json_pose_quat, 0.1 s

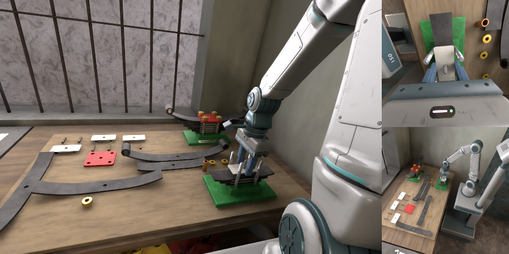R 374 -70 108, 0 0 -100, 100 1 0, 44. Base. Camera -32 256 462, 86 -27 -44, -25 -96 11
{"arm": {"position": [0.374, -0.070, 0.108], "rotation": [0.002, -0.702, -0.712, 0.000], "gripper": 0.044}, "base": [0.000, 0.000, 0.000]}

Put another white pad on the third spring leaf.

{"arm": {"position": [0.374, -0.070, 0.093], "rotation": [0.001, -0.702, -0.712, 0.000], "gripper": 0.040}}
